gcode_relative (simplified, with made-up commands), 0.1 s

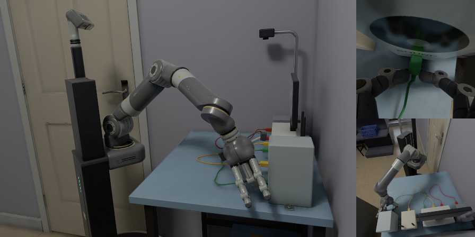R 292 -724 45, 36 -29 -89, -66 -75 -2, 14, tips 0 -22 157, 30 126 155, 0 16 160, -30 126 156. Camera -352 -1401 505, 46 86 -24, 87 -48 -6

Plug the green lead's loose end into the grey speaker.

G91 G1 X-1.7 Y1.6 Z-0.1 A0.0 B0.0 C0.0 S14.8
M100 (thumb) 0.0 -3.6 1.0
M100 (middle) 0.0 4.9 1.5
